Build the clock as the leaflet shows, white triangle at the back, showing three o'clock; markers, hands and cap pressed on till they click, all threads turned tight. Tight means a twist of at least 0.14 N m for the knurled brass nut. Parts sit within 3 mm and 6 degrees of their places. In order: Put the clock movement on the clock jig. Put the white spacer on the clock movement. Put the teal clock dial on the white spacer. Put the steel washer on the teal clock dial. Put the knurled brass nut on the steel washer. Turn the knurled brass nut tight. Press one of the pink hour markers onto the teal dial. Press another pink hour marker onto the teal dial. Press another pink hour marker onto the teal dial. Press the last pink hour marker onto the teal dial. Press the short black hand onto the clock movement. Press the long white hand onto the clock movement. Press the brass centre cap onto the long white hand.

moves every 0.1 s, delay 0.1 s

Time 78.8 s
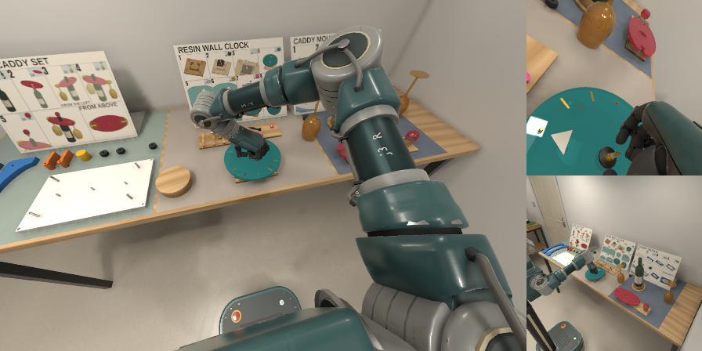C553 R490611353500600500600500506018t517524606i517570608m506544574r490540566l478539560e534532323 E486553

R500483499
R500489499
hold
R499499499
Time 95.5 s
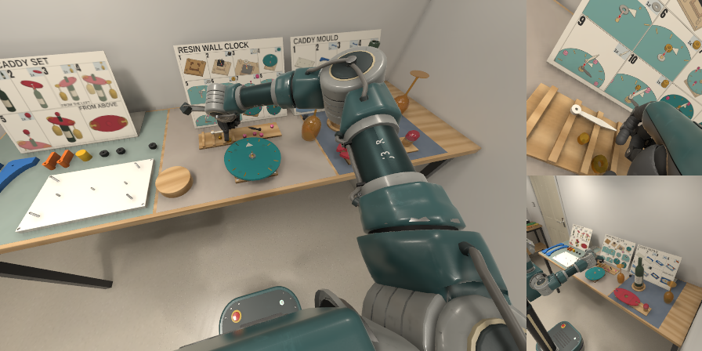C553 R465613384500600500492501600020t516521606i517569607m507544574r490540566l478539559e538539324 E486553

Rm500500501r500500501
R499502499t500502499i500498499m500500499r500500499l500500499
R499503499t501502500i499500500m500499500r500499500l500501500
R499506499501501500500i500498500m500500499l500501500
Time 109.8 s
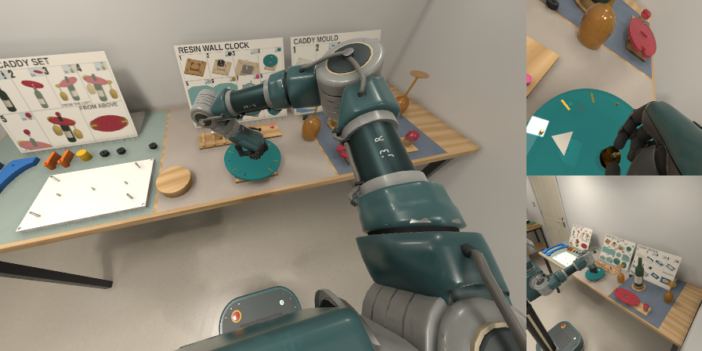C553 R490612354499600500599501485007t516531606i518562607m506544567r490541560l479541554e534537324 E486553

R500501498499490499500t500498500i500502500
R501501499500457499500t500497500i499503500
R501500499500445500500
R501499500500443500500t500498500e526480495
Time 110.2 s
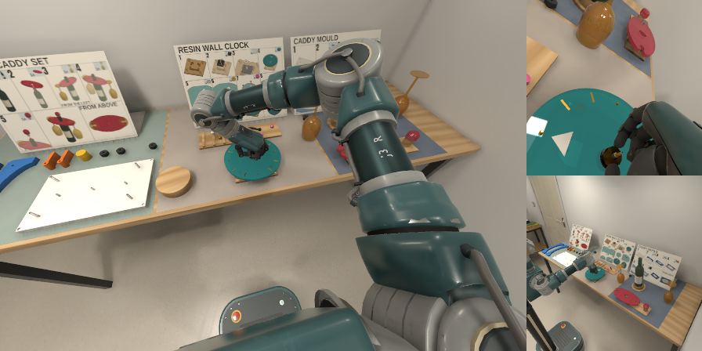C553 R491612354500600500599500515010t516529606i518565607m506544568r490540561l478541555e536536324 E486553

R500499500500442500500m500500501r500500501l500499501
R500499500500442500500t501499500m500500504r500500502l500499503
R500499500500442500500i500501501m500500505l501499503
R500499501500443500500r500500502
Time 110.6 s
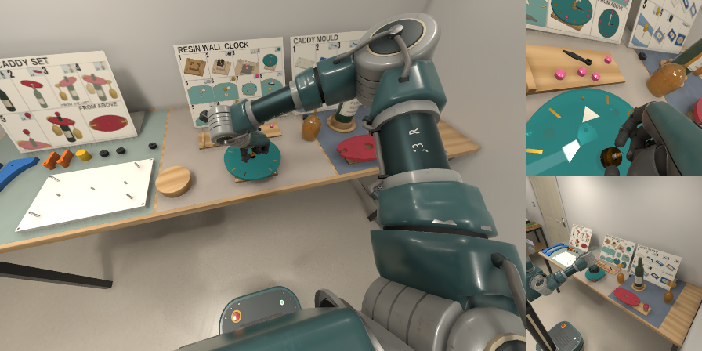C553 R491612354500600499555500584012t516528606i518566607m506544570r491540562l478540557e548529322 E486553

R499500501500443500500m500500502r500500502l500500502e548497487
R499500500500443500500t501501500i500499500m500500501r500500503l500500502e551509486
R499500500500444500500t501507498i501493497m500500499r499500501l500500499
R500500501500455501500t501501500i500498499m500500501r500500501l500500501
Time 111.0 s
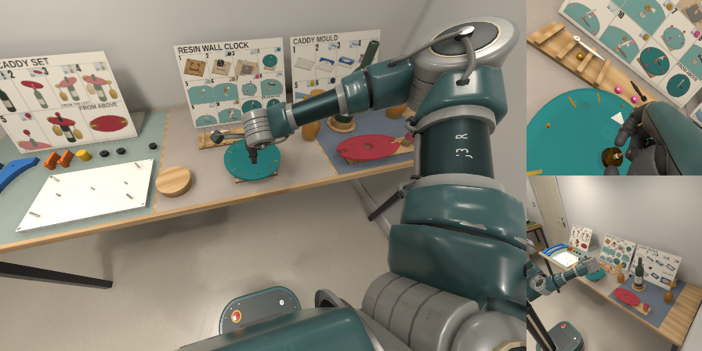C553 R490612354501600500475501597012t517528606i518566608m506544573r491540565l479539559e568528317 E486553

R499498502501476501500t501507498i501493497m500500499r500500499l500500499
Rt501507497i501493497m500500497r500500497l501500497
Rt501507498i501494498l501501497
Ri501494498m500500497r500500497
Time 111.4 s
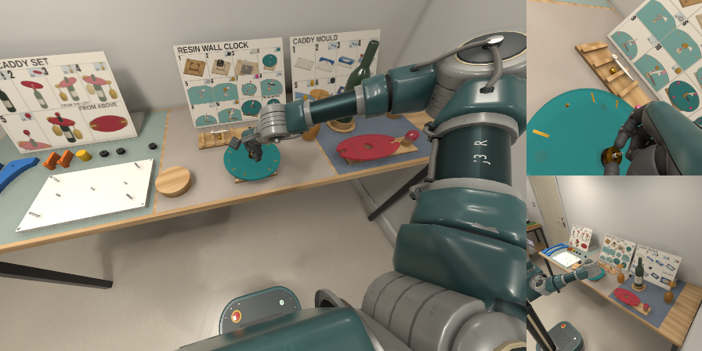C553 R490612355501600501446500584007t518531605i518563606m506544571r490540563l479539557e576530313 E486553

Rt500505499i500496499m500500497r500500497l500500498
Rt500503499i500497499m500500497l500500498
Rt500502499i500498499m500500497r500500497l500500498
Rt500501500i500499500m500500497r500501498l500501498
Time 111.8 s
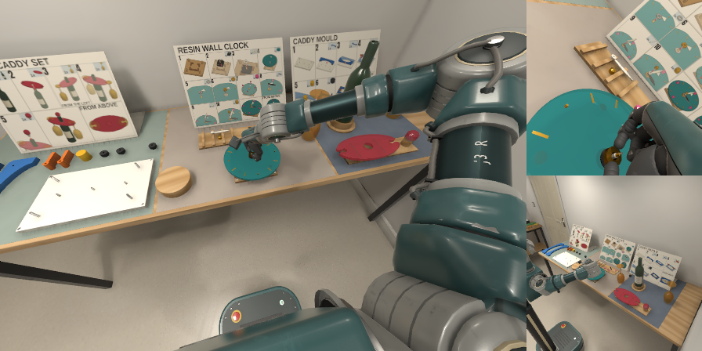C553 R490612355500600501447500585007t518531606i518563607m506544568r490540560l479540554e576530313 E486553

Rm500501499l500501499
Rt499500500i500500501m500500501r499501501l500500501
Rm500500503r500501502
Rt500499500m500499503r500500503l501499503
Rm500500503r500500503
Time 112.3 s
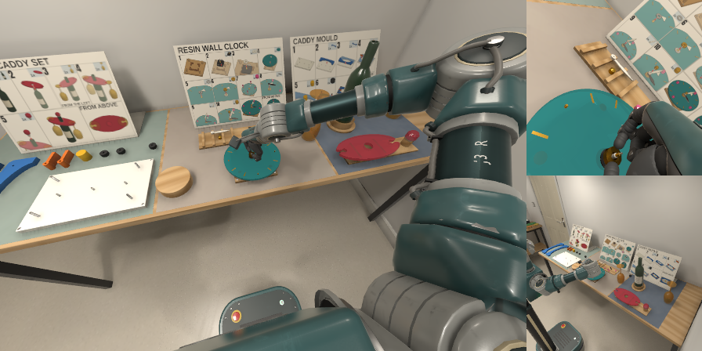C553 R490612355500600501447500585007t518531606i518563608m506544568r490541560l478540554e576530313 E486553

Rm500500503
Rr500500502l500500502
Ri500500499m500500502
hold
hold
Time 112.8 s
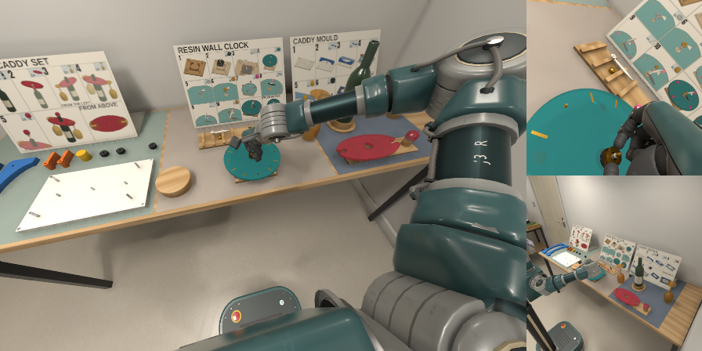C553 R490612355500600501447500585008t518530606i518563607m506543572r490541564l479540558e576530313 E486553

Rm500500501r500500501
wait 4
R500500499500512500500t500504499i500497499e500513504
R500500498499534500500m500500499r500500499
R500500498500551500500l500500499
